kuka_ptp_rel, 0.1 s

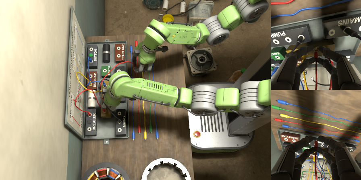R joints -20 1 28 97 121 144 37, 506 -50 137, 26 7 -96, -26 96 0, 13, tips 18 -14 147, 18 14 147, -18 9 146, -18 -9 147. L joints -11 17 30 57 147 104 57, 645 86 71, 29 -6 -95, 20 98 0, 13, tips 18 14 147, 18 -14 147, -18 -8 144, -18 10 144. Torso joints 757. Base. Camera 513 462 1274, 1 -33 -94, -100 2 -2

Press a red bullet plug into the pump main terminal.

R: PTP_REL {A1 -0.05, A2 -0.23, A3 0.14, A4 0.21, A5 -0.13, A6 0.13, A7 -0.08}
R: GRIP(12.7)
L: PTP_REL {A1 -0.21, A2 -0.62, A3 0.96, A4 0.90, A5 -0.71, A6 1.00, A7 -0.34}
L: GRIP(12.9)
L: SET_middle({middle_x 0.0, middle_y -1.9, middle_z 0.2})
